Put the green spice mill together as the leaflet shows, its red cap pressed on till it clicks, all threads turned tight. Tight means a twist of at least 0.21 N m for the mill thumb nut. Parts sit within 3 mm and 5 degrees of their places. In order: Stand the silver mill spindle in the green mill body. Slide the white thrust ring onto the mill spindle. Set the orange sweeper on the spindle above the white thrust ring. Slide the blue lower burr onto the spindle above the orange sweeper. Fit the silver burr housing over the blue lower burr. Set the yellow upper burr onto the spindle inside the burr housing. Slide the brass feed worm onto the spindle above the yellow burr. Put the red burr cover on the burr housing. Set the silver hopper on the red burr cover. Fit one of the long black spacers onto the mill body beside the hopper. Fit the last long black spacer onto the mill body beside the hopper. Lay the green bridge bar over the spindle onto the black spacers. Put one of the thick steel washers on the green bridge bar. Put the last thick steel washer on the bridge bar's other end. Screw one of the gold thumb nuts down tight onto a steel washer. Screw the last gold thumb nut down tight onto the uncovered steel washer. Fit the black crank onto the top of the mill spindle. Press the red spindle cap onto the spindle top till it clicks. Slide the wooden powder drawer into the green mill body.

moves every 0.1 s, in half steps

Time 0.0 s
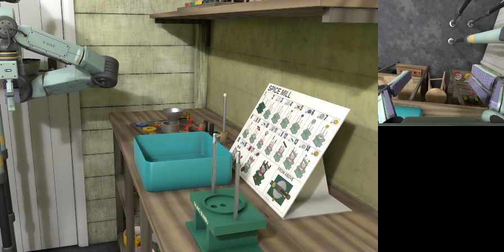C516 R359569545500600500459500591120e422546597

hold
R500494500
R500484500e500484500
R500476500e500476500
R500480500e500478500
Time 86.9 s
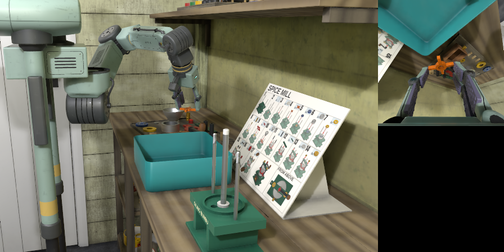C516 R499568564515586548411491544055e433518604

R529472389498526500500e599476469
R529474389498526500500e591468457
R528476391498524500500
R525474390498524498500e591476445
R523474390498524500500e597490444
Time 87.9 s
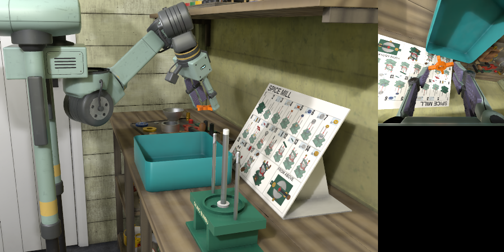C516 R512554506534587537438491578055e480508573

R517474389498526500500e567504412
R515476389500524500500e556504410
R516476391500524498500e546504409
R516474391500524498500e540504408
R516474391498526498500e532504411
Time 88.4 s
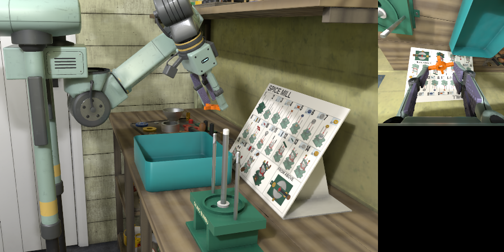C516 R516547477541587529457490590055e495509548

R513478389498526498500e524504410
R514478391498524498500e518504411
R511476388498524498500e512504408
R510474392498524500500e504504411
R509476402500522498500e499504417
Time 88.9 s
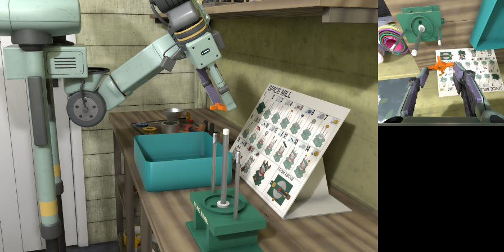C516 R519541447545587519478491597055e499510523

R508482424500518498500
R505492447500512498500
R504502471
R502508488498504498500
R502508498
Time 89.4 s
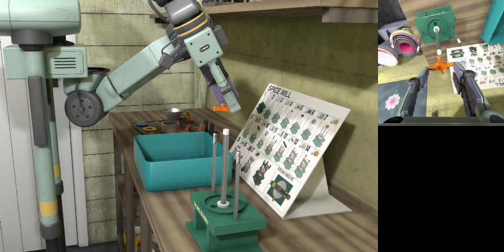C516 R520539434548587514487491599055e498511512

R502506502
hold
hold
hold
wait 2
R498514500
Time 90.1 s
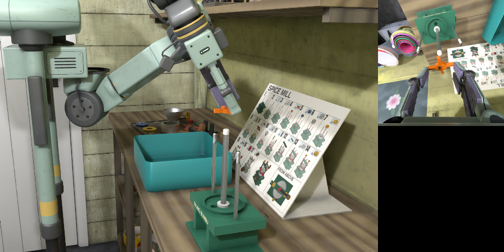C516 R520540434548587514488491599055e499512513

R498526500
R498534500
R498532498
R498524500500498502500
R500520500e502502502
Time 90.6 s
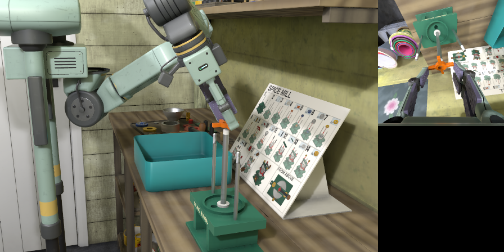C516 R519547434548587514487491599055e501515513

R500516500
R500510500
R500506500
R500504500
hold
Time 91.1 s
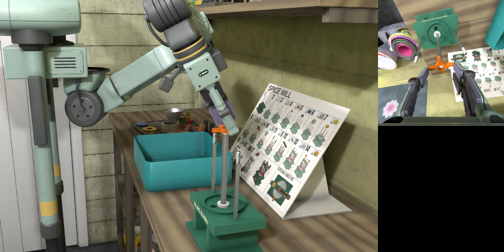C516 R519550434547587514487491599055e501515513

hold
hold
R500516500
R500536500
R502554500
R500568500
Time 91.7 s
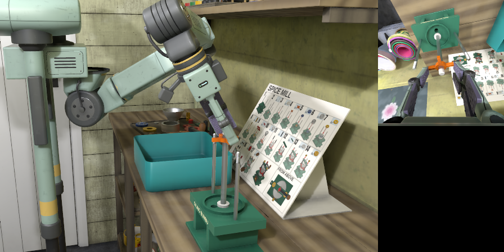C516 R519556434548587514487491599055e503518514

R500586500e519534504
R500598500e519536504
R500598500500500500500e518540502
R498592500e516538500
R498568500
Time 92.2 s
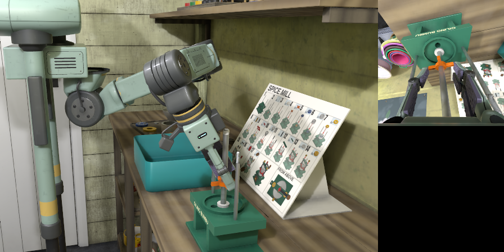C516 R519581434548587515487491599055e508528514

R498546500
R500528500
R500518498
R500510498
R500506500500500500512
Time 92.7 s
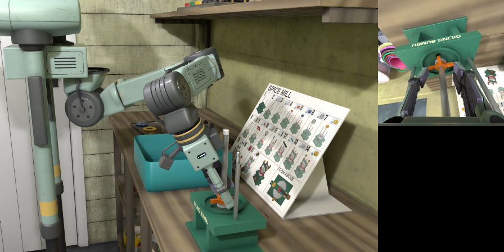C516 R519588434548587515487491599055e509532514

hold
hold
hold
hold
hold
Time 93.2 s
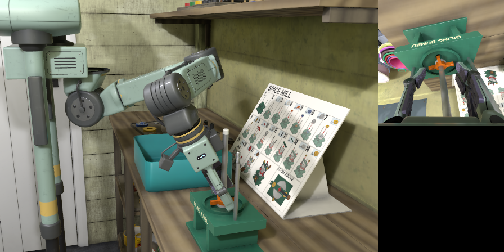C516 R519589434548587515487491599067e509532514

R490484497
R477468493
R452460488
R432462491e487476478
R430466503e486472488
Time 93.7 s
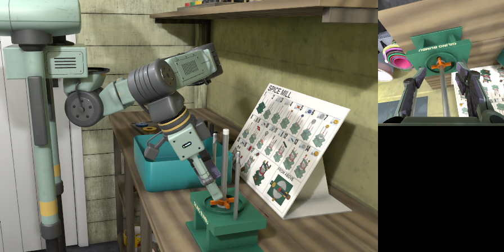C516 R510582433548587514487491599067e507528510

R440470522500502500500e491476507
R463468553500506500500e498480547
R479464582500508502500e501482581
R487460599500508502500e500484603
R492460602500508500500
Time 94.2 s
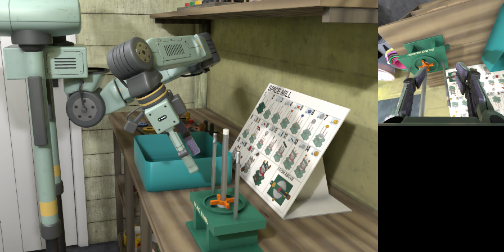C516 R500572448549587511492492599067e506523524

R492458606500508500500
R490460604500508502500
R490458606500510502500e470494621
R490460604502510500500e454484623
R488460605502508500500e440484625
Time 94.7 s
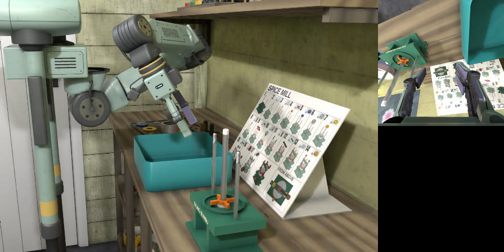C516 R498561475550587506501493600067e500522555

R486462605500508500500e432498624
R486464607500508502500e415502631
R484466609500510502500e393504632
R482470609500510502500e374512630
R480476610502510500500e365526619
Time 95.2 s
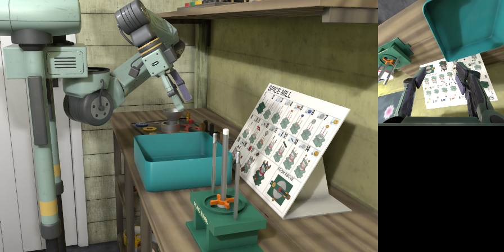C516 R493552503550587500510494599067e476523589

R481482612502510500500e355540606
R480486610500510500500e349552591
R479492612500508502500e341562578
R477500610500510502500e338570558
R478508608500510500500e340576538
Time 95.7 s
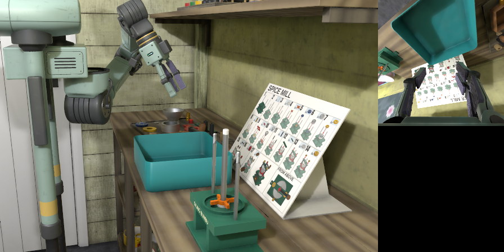C516 R488550532549587495520494598067e436538612

R478514606500510500500e343576519
R474524608500510500500e344576499
R474530604500508502500e355570485
R473532602500508500500e367566472
R474534604500510500500e386558463
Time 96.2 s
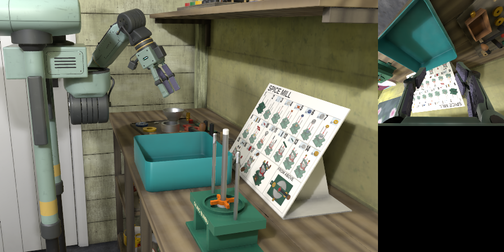C516 R482556560549587490528495596067e397559612

R472536605502510500500e408560462
R472536605502510502500e418546461
R471536603502510502500e426532460
R470538603500508502500e443526463
R471538601500508502500e451522468
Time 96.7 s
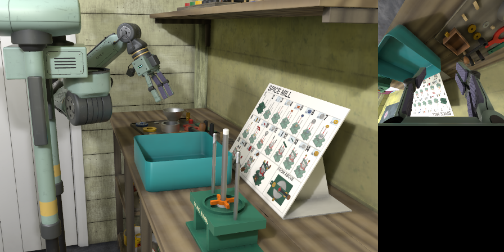C516 R474565587547587485537496593067e376571601

R471538599502510502500e462512473
R469540601502510502500e464502475
R469538601500508502500e473498481
R467538601500508502500e487500490
R467538601502510502500e487488492
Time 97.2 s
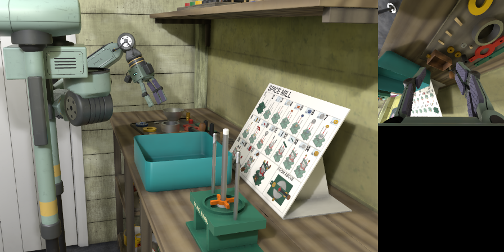C516 R465576614546587480546497589067e369573596

R467538599502510502500e498486500
R465538600502508502500e507490507
R467538597500508502500e507482507
R465538598500510502500e514474514
R463538600502510502500e525486521
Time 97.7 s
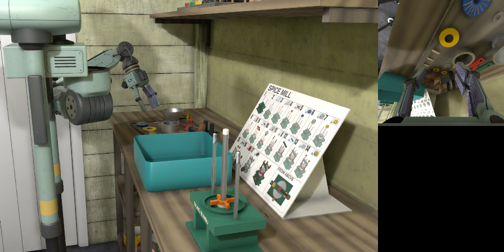C516 R456586639543587475553498584067e370569597

R465540600502510502500e534490526
R466536593502508502500e531470524
R467534587502508502500e536470525
R477526566502506502500e533482522
R488520544502504502500
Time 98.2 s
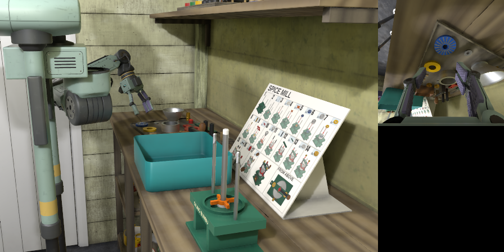C516 R446595662541587472560498580067e379565603

R495514525
R500512512
R501510504
hold
hold
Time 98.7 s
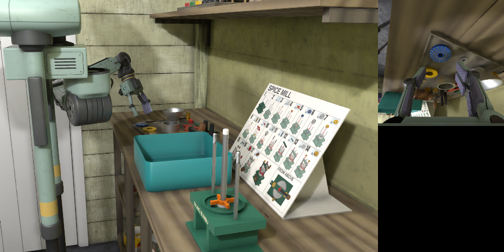C516 R446598666541587472561497579067e381565604

hold
hold
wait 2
R500518500
R500534500
R500542500
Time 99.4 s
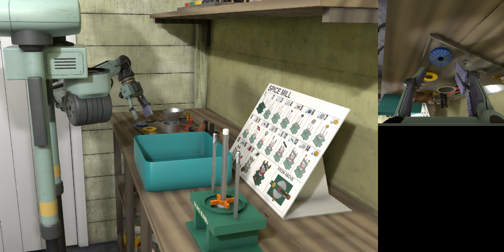C516 R446602666541587472561497579067e380568604

R500536500
R500528500
R500518500e498502498
R500510500
hold
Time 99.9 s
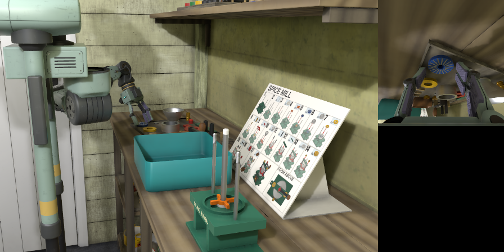C516 R446608666541587472561497580067e380570604

hold
R500500500500502500478
hold
hold
hold
